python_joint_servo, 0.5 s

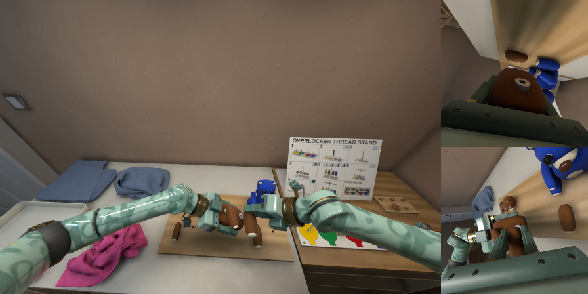R joints 47 55 -66 131 66 -54 -86, 390 -84 205, 33 66 -68, 0 -72 -70, 28. L joints 48 34 -72 104 96 -47 -29, 391 -28 144, 0 -82 -57, 100 0 -1, 74. Torso joints 369. Base. Camera 142 4 658, 79 4 -62, 5 -100 0
right.servo_j([0.815, 0.960, -1.159, 2.290, 1.153, -0.941, -1.495])
right.gripper.move(0.028)
left.servo_j([0.833, 0.589, -1.258, 1.811, 1.669, -0.824, -0.508])
left.gripper.move(0.074)
torso.move(0.369)
base.move(0.000, 0.000, 0.000)

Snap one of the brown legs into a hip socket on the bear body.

right.servo_j([0.791, 0.900, -1.175, 2.229, 1.102, -0.921, -1.510])
right.gripper.move(0.000)
left.servo_j([0.833, 0.589, -1.258, 1.811, 1.671, -0.824, -0.509])
left.gripper.move(0.065)
